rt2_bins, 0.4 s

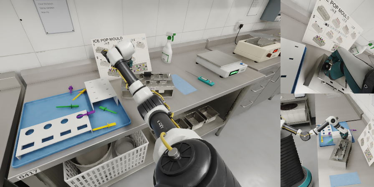R 522 -635 1039, 0 1 -100, 62 -78 0, 10, tips 7 30 123, 16 66 125, 7 45 62, -10 43 56, -22 42 51. Base. Head -57 38. Camera 57 -78 1470, 41 -66 -63, -84 -54 3

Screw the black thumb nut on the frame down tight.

0 128 128 128 128 128 128 255 116 107 138 123 146 136 128 128 128 128 128 128 128 128 128 128 128 128 128 128
